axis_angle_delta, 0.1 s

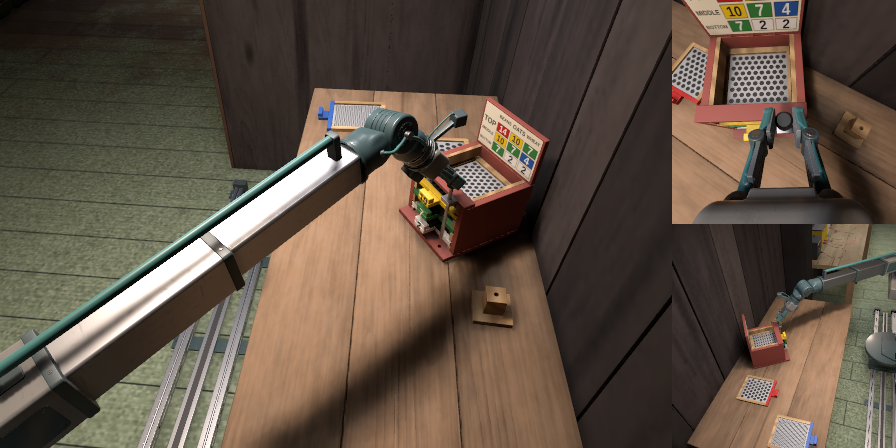R 768 779 222, 59 38 -71, 54 -84 0, 21. Base. Camera 618 -25 868, -8 71 -70, 99 11 -1

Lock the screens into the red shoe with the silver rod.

position: 0.0 0.0 -3.0; rotation: -0.82 0.56 0.04 0.1; gripper: 0.0
base: 0.0 0.0 0.0
